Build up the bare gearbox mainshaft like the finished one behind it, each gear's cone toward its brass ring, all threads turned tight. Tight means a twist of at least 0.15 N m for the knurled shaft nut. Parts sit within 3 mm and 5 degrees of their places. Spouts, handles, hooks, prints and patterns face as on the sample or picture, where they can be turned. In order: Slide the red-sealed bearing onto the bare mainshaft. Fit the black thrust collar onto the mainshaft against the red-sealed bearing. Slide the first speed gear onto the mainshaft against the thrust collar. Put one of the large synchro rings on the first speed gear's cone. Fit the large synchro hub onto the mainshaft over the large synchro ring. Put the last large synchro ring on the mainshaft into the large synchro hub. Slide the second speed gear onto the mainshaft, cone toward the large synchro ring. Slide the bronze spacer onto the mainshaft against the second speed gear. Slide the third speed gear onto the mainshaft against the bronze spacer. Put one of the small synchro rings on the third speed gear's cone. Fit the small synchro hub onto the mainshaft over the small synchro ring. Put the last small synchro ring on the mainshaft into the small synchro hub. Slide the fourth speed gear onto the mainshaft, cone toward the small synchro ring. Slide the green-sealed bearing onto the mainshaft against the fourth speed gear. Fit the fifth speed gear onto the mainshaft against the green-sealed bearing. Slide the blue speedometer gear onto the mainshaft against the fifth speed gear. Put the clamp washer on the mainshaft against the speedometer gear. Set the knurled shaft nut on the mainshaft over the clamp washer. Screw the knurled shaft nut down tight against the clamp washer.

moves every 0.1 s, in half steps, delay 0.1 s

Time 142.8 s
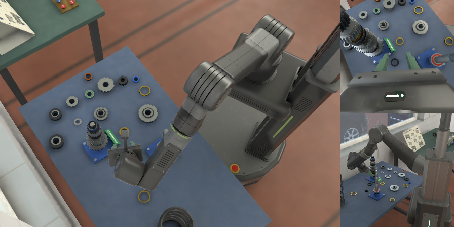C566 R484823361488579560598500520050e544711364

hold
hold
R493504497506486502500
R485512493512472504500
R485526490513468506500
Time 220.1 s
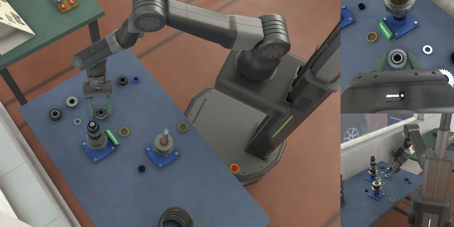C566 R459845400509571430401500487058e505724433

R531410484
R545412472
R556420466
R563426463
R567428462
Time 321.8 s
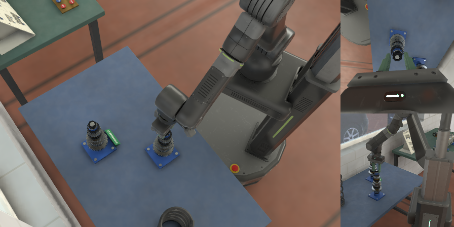C566 R521794364500600500444500417037e571665396

R500498503500396500500
R500498503500396500500
R502498501500396500500
R502500501500396500500
R502500501500396500500
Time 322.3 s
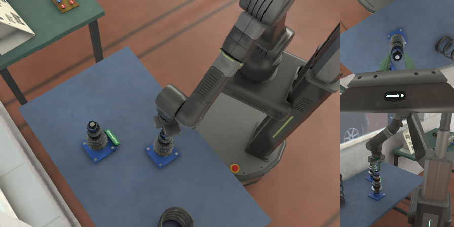C566 R521794364500600500549500413037e571665396

R502500501500396500500
R502498501500396500500
R499498502500396500500
R499498502500396500500
R502500501500396500500
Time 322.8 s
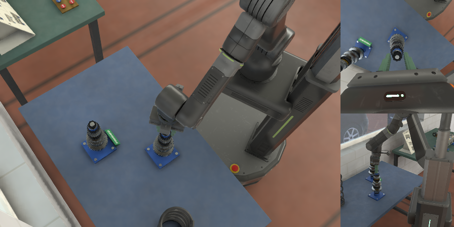C566 R521794364500600500600500494037e571665396

R502500501500396500500
R500498503500396500500
R500498503500396500500
R502498501498396499500
R502500501498396499500
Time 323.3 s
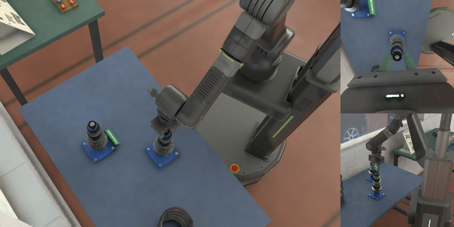C566 R521794364500600500567500575037e571665396

R500500503500396500500
R500500503500396500500
R500498500500396500500
R500498500499396502500
R502498501499412502500
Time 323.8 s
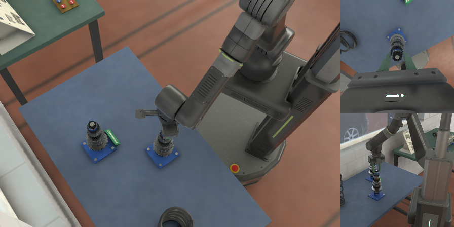C566 R521794364500600500464500593037e571665396

R502498501500454500500
R502500501
hold
R500500503500500500483
hold
hold
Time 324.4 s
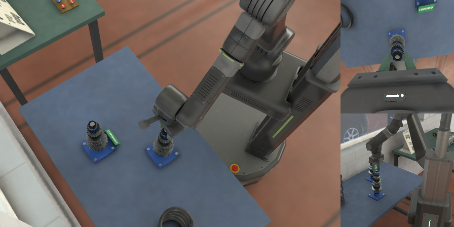C566 R521794364500600500445500584037e571665396

hold
hold
hold
R502498501500518500500
R502498501500560500500
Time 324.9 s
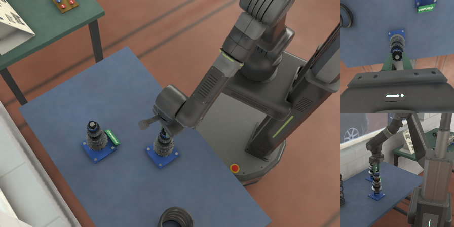C566 R521794364500600500450500587027e571665396

R502498501500592500500
R502498501500604500500
R502498501500608500500
R502498501500608500500
R502498501500606500500
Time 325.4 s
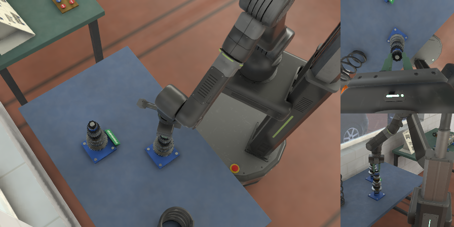C566 R521795364500600500534500594027e571665396

R502498501500606500500
R502498501500608500500
R502498501500608500500
R502498501500606500500
R502498501500606500500
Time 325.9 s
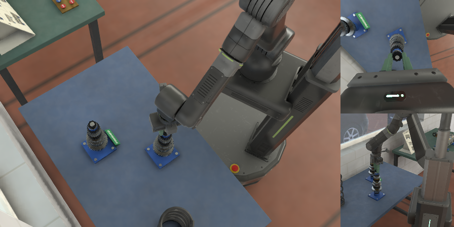C566 R521795364500600500598500520027e571665396

R502498501500608500500
R502498501500608500500
R502498501500606500500
R502498501500606500500
R502498501500608500500
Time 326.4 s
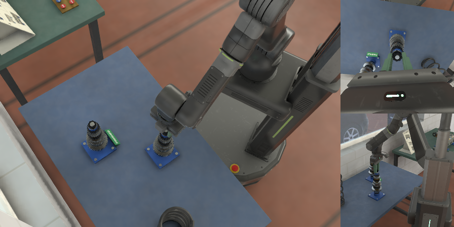C566 R521795364500600500568500427027e571665396

R502498501500608500500
R502498501500606500500
R502498501500606500500
R502498501500608500500
R502498501500608500500
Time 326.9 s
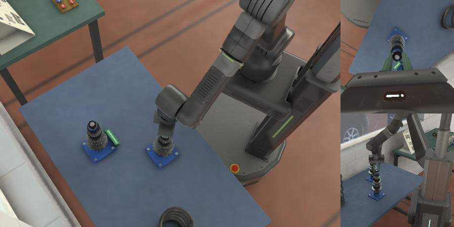C566 R521795364500600500472500404027e571665396

R502498501500606500500
R502498501500606500500
R502498501500608500500
R502498501500608500500
R502498501500608500500
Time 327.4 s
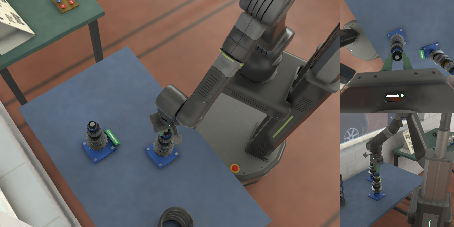C566 R521795364500600500401500485027e571665396

R502498501500606500500
R502498501500590500500
R502498501500548500500
hold
R502498501500502500500
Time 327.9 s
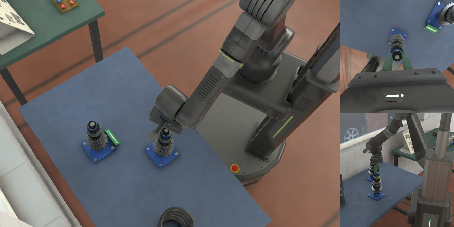C566 R521795364500600500411500545027e571665396

hold
hold
R502498501498500499511
hold
hold
hold
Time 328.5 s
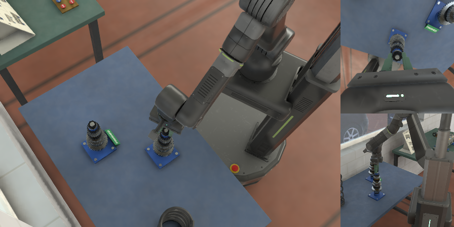C566 R521795364500600500411500546027e571665396

R500498503500500500500
hold
R502500501500482500500
R502500501500440500500
R500500500500406500500
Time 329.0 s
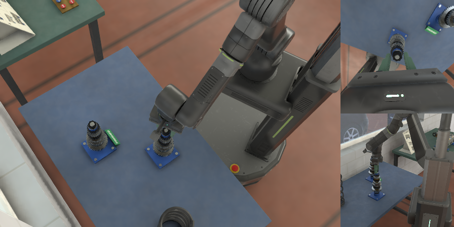C566 R521795364500600500406500534038e571665396

R500498500500396500500
R500498503500394500500
R500498503500392500500
R502500501500392500500
R502500501500394500500
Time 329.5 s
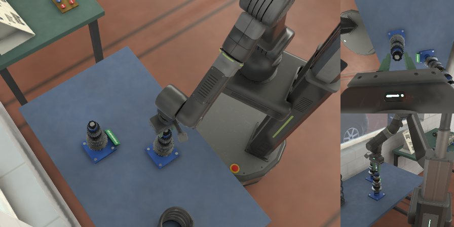C566 R521795364500600500421500439038e571665396

R500498503500394500500
R500498503500392500500
R502500501500392500500
R500500500500394500500
R500498500500394500500
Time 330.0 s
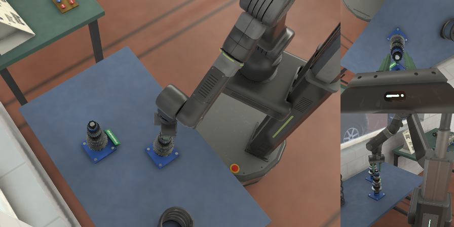C566 R521795364500600500521500402038e571665396

R500498503500394500500
R500498503500392500500
R502500501500392500500
R502500501500394500500
R502500501500394500500
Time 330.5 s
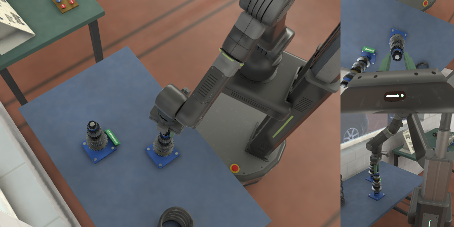C566 R521795364500600500591500458038e571665396

R500498503500392500500
R500498503500392500500
R502498501500394500500
R502500501500394500500
R500500500500392500500
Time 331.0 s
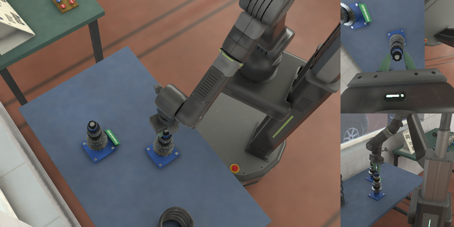C566 R521795364500600500583500556038e571665396

R499498502500392500500
R500498503499394502500
R502498501499394502500
R502500501500392500500
R502500501500392500500
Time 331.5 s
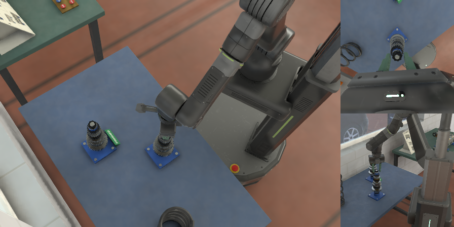C566 R521795364500600500494500600038e571665396

R500498503500410500500
R502498501500452500500
hold
hold
R500498503500502500483
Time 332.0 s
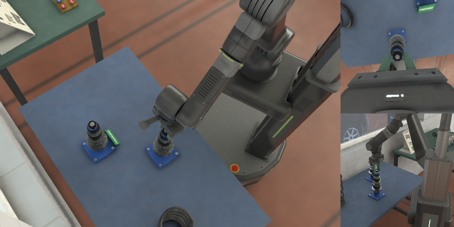C566 R521795364500600500445500583038e571665396

hold
hold
R500500500
hold
hold
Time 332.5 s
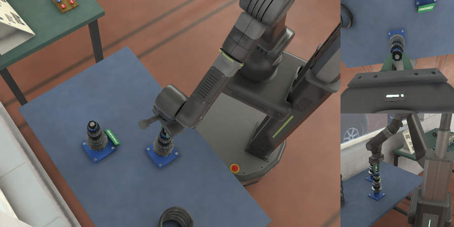C566 R521795364500600500446500584027e571665396

R500500500500516500500
R500500500500558500500
R500500500499594502500
R500500500499606502500
R499500502500606500500
